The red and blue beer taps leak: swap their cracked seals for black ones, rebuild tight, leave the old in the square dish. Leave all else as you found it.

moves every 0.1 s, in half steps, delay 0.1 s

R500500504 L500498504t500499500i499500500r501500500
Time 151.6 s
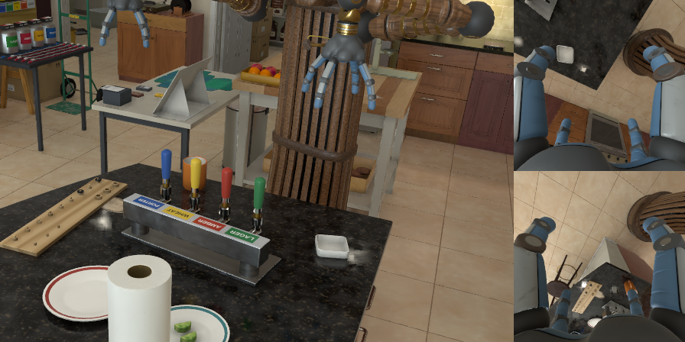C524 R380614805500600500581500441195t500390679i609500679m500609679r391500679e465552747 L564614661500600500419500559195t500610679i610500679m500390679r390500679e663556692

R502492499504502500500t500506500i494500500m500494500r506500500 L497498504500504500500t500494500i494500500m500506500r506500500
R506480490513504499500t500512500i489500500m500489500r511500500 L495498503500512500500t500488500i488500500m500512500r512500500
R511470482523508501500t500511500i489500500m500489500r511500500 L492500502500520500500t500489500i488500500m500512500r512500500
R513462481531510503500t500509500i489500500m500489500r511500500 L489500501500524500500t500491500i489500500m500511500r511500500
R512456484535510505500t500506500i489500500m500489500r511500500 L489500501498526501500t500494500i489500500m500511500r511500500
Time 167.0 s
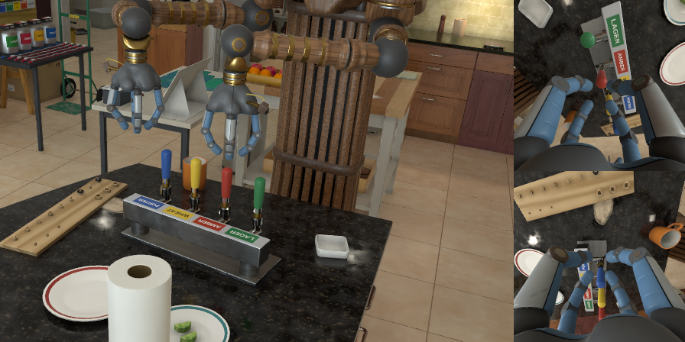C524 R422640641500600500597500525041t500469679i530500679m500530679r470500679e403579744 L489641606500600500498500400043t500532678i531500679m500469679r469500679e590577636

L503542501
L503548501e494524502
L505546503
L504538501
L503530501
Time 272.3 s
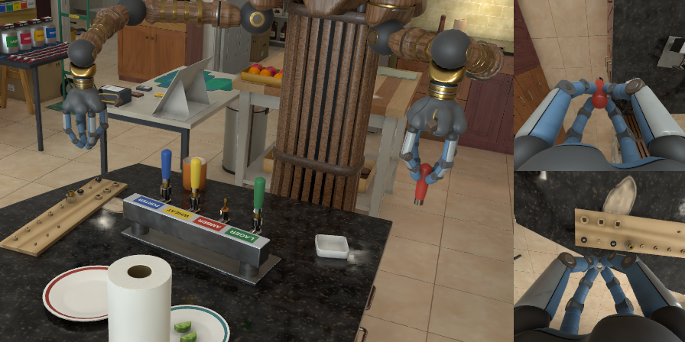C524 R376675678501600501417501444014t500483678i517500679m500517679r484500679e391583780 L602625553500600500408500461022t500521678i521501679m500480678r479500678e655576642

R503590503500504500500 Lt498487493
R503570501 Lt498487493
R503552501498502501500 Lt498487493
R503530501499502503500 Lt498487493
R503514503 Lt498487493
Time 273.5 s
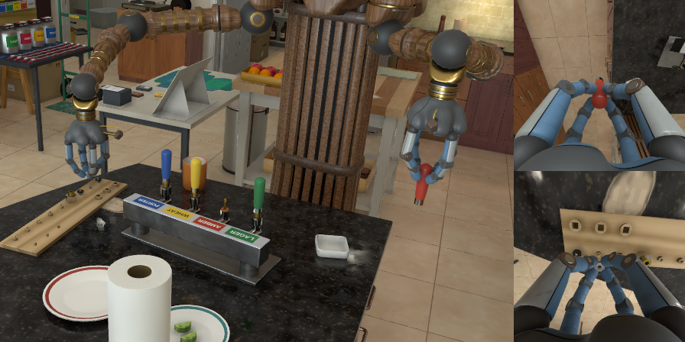C524 R376697678500600500416500446014t500483678i517500679m500517679r484500679e393597778 L602625553500600500408500461022t500521678i521501679m500480678r479500678e655576642

Lt498487493
Lt498487493
Rm499489494 Lt498487493
R503498501 Lt498487493
R504498501 Lt498487493
Lt498487493
Lt498487493m501521488
Lt498487493
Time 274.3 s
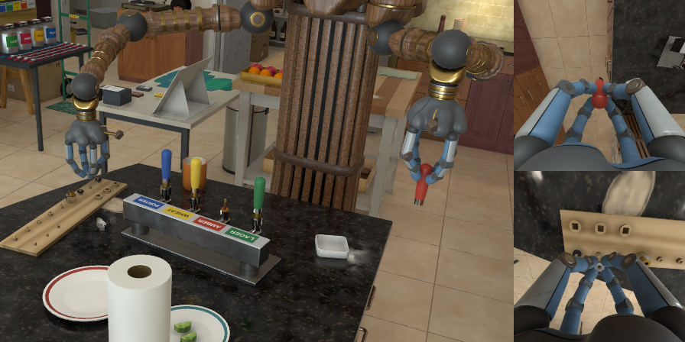C524 R376697678500600500416500446014t500483678i517500679m500517679r484500679e393597778 L602625553500600500408500461022t500521678i521501679m500480678r479500678e655576642

Lt498487493
R501502502 Lt498487493
R503512503 Lt498487493
R504520505 Lt498487493
R502528506 Lt498487493
R501530504 Lt498487493
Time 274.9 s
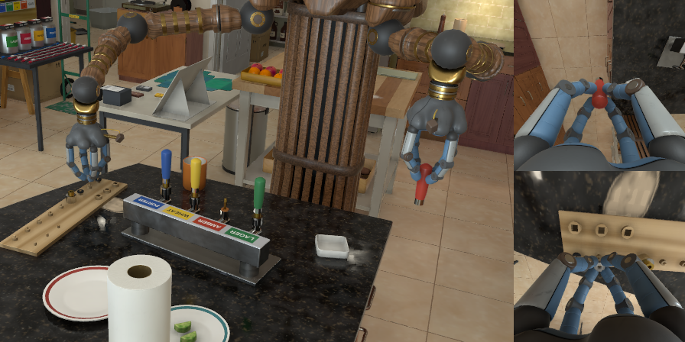C524 R376701678500600500416500446014t500483678i517500679m500517679r484500679e393598777 L602625553500600500408500461022t500521678i521501679m500480678r479500678e655576642

R501526502 Lt498487493
R501520502 Lt498487493
R503514503 Lt498487493
R503508503 Lt498487493
R501506502 Lt498487493i485498492m500520488
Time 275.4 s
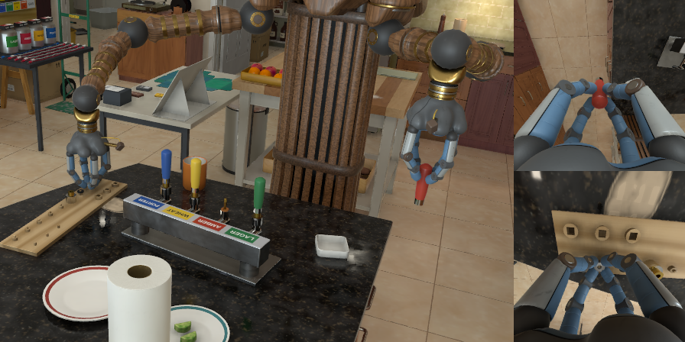C524 R376707678500600500416500446014t500483678i517500679m500517679r484500679e394602776 L602625553500600500408500461022t500521678i521501679m500480678r479500678e655576642

R501506502 Lt498487493
Lt498487493
Lt498487493
Lt498487493
Lt498487493
Rt500505497i492500496m500493497r508500496 Lt498487493
Rt500501499i499500499m500499499r501500499 Lt498487493
R501500502t500499500i501500500m500501500r499500500 Lt498487493
Rt500499500i502500500m500502500r498500500 Lt498487493
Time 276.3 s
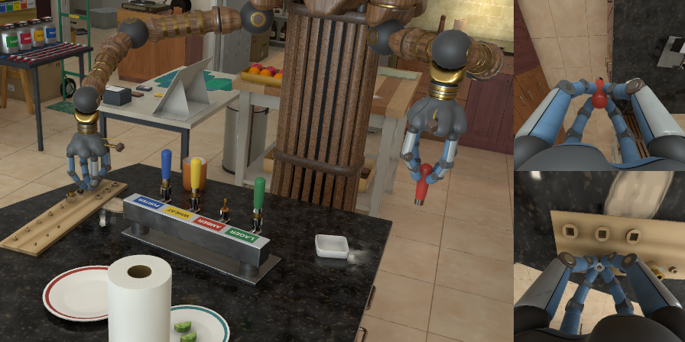C524 R376708678500600500416500446016t500482678i518500679m500518679r483500679e394602776 L602625553500600500408500461022t500521678i521501679m500480678r479500678e655576642

Rt500498500i502500500m500502500r498500500 Lt498487493
R501498502t500497500i503500500m500503500r497500500 Lt498487493
R501496502t500492500i509500500m500509500r491500500 Lt498487493
R501490502i509500500r491500500 Lt498487493
R501480502i506500500m500506500r494500500 Lt498487493
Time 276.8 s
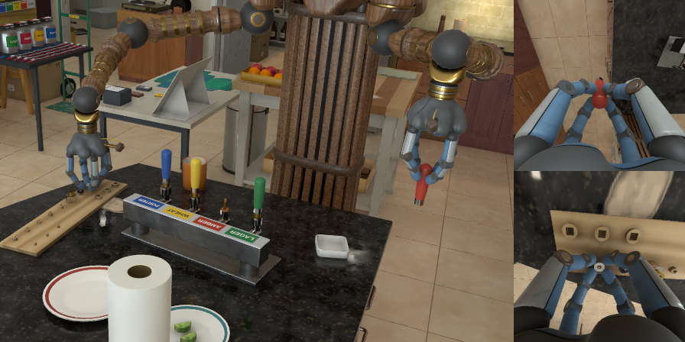C524 R376707678500600500416500446028t500476678i523500679m500523679r477500679e394602776 L602625553500600500408500461022t500521678i521501679m500480678r479500678e655576642

R501462504499498498500m500502500 Lt498487493
R501442504499496498500 Lt498487493
R501422502500496500500 Lt498487493
R501406502500496500500 Lt498487493
R503394501500496500500 Lt498487493
